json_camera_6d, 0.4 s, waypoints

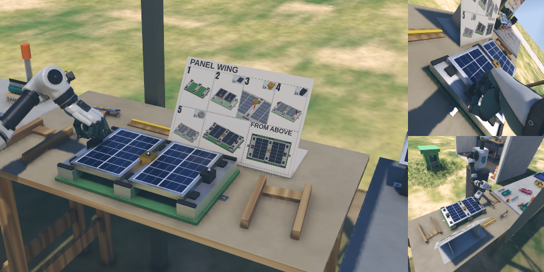R -336 14 1541, -2 88 47, 99 8 -11, 8, tips 17 30 105, 18 62 107, 6 44 66, -10 40 58, -22 40 52. Base. Camera 811, 2 -88 -47
{"arm": {"position": [-0.336, 0.014, 1.541], "rotation": [0.135, -0.463, 0.876, 0.991, 0.082, -0.110], "gripper": 0.008, "thumb": [0.017, 0.030, 0.105], "index": [0.018, 0.062, 0.107], "middle": [0.006, 0.044, 0.066], "ring": [-0.010, 0.040, 0.058], "little": [-0.022, 0.040, 0.052]}, "base": [0.000, 0.000, 0.000]}

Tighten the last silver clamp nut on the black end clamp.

{"arm": {"position": [-0.334, 0.014, 1.540], "rotation": [-0.681, -0.359, 0.639, 0.732, -0.303, 0.610], "gripper": 0.009, "thumb": [0.017, 0.030, 0.106], "index": [0.017, 0.064, 0.107], "middle": [0.006, 0.044, 0.072], "ring": [-0.010, 0.039, 0.062], "little": [-0.021, 0.039, 0.056]}, "base": [0.000, 0.000, 0.000]}
